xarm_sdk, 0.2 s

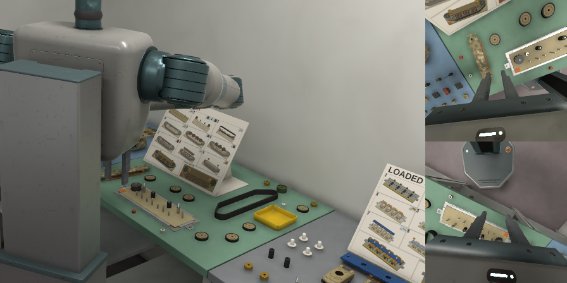R 352 70 931, 1 0 -100, 18 98 0, 57. L 584 159 931, 0 0 -100, -70 -72 0, 30. Base. Camera -1062 -639 1658, 90 25 -35, 30 -95 8
right.set_servo_cartesian([352.4, 70.1, 931.1, 179.9, 0.3, 169.8])
right.set_gripper_position(376)
left.set_servo_cartesian([583.7, 159.5, 930.5, -179.9, -0.3, -44.1])
left.set_gripper_position(200)
base.move(0.0, 0.0, 0.0)

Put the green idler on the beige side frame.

right.set_servo_cartesian([384.3, 20.7, 928.3, 180.0, 1.1, 168.1])
right.set_gripper_position(405)
left.set_servo_cartesian([608.2, 198.8, 915.6, -180.0, -0.3, -38.5])
base.move(0.1, 0.2, 0.0)
